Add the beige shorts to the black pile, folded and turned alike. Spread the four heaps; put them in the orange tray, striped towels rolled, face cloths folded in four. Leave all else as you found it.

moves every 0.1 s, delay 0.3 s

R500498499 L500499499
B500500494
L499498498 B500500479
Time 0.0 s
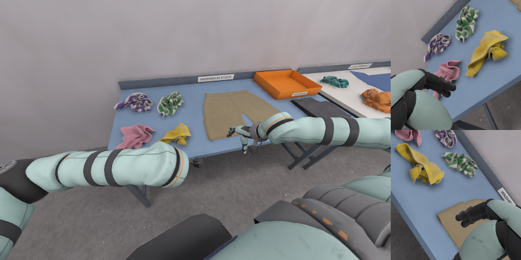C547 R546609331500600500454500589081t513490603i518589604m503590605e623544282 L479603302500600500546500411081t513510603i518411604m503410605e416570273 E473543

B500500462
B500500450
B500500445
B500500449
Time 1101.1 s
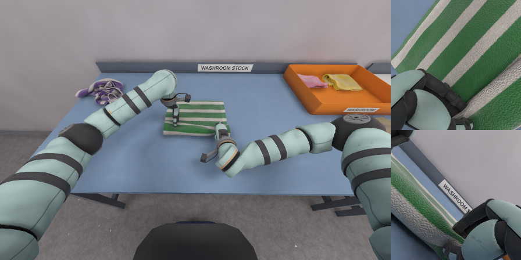C553 R523616333501585553502447585008t513532602i516552604m504552604e591564293 L477615344499585447499447415011t513474605i518452605m503450605e424575295 E500540

Rt499502500
Rt499501500i500497500
Rt499501500i500498500m500499500
Rt499501500
Ri500499500
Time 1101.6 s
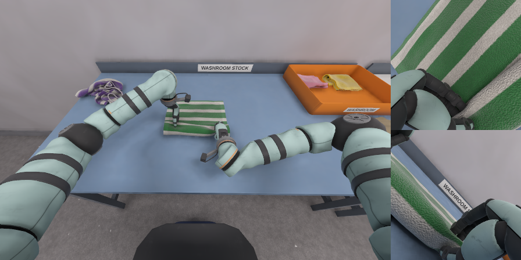C553 R523616333501585553502447585012t514528604i518552605m504552605e591563293 L477615344499585447499447415011t513474605i518452605m503450605e424575295 E500540

hold
Li501500500
Rt500502499 L500497499501500500500t499503500i500494501m500495501
L500497500502500500500t499512500i500484501m500485501
L499497500504500500500t499518500i500478500m500481500
L499496499507500500500t500516500m500483500
L500495499509500500500i500489499
L500495500510500500500
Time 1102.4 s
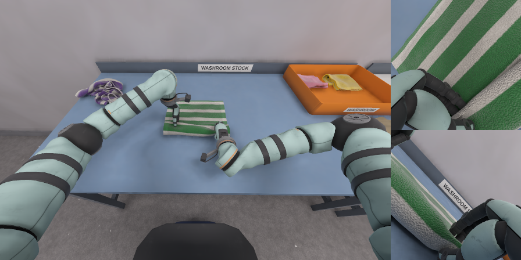C553 R523616333501585553502447585014t513526605i518552606m504553605e591564293 L477615344499586448499448414019t513477605i518446606m503445606e424575295 E500540

L500494499512500500500
L500492498514500499500
L500492497514500499500
L499491497514500500500
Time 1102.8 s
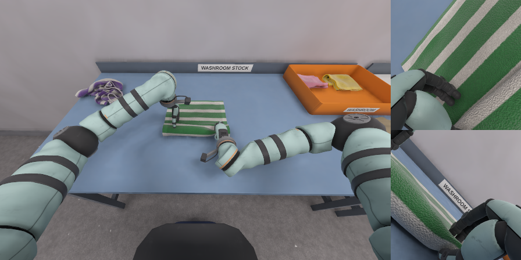C553 R523616333501585553502447585014t513525604i518552606m504552605e591564293 L477613345499591460499460409052t513493605i518428605m503429606e420576294 E500540

L500490495513500500500
L500489494511500500500
L500488494510501500500
L500489493510500500500
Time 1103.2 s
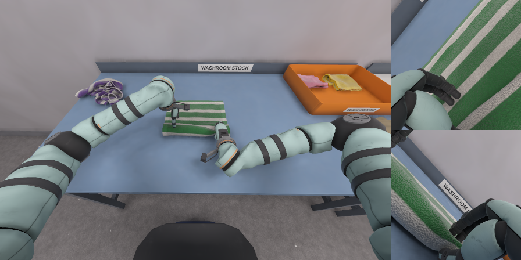C553 R523616333501585553502447585014t513525604i518552606m504552605e591564293 L477611345500598481498481402053t513493605i518428605m503428606e415578291 E500540

L500492489512500500500
L500494485514500500500
L499495482514500499500
L499496483514500499500
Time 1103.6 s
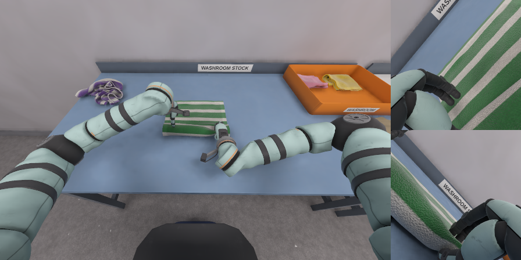C553 R523616333501585553502447585014t513525604i518552606m504552605e591564293 L477606343500600497498497400053t513493605i518428605m503428606e411579289 E500540

L500499486514500500500
L500501488513500500500
L500502489513500500500
L500503489513500500500
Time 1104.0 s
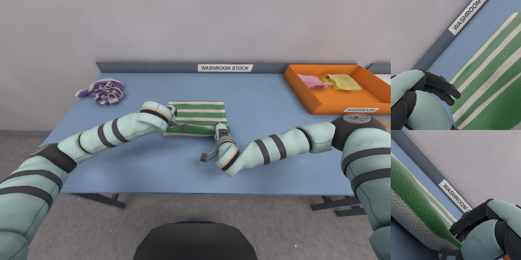C553 R523616333501585553502447585014t513525604i518552606m504552605e591564293 L476604337501598520498520402053t513493605i518428605m503428606e406583284 E500540

L500505492511500500500
L500507494510500500500
L500508495509500500500
L500506495508500500500
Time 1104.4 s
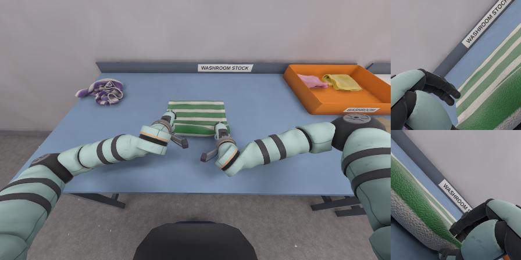C553 R523616333501585553502447585014t513525604i518552606m504552605e591563293 L476605334501593537498537407053t513493605i518428605m503428606e403589279 E500540

L500503496505500500500
hold
hold
hold
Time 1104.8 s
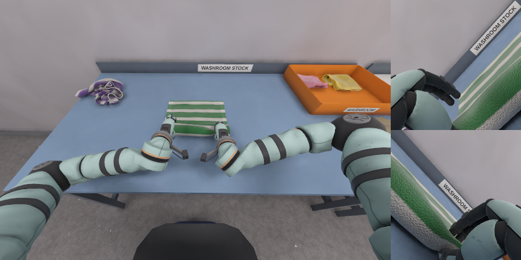C553 R523616333501585553502447585014t513525604i518552606m504552605e591563293 L476609331501586552498552414053t513493605i518428605m503428606e402592276 E500540

hold
hold
L501499500
L501499501
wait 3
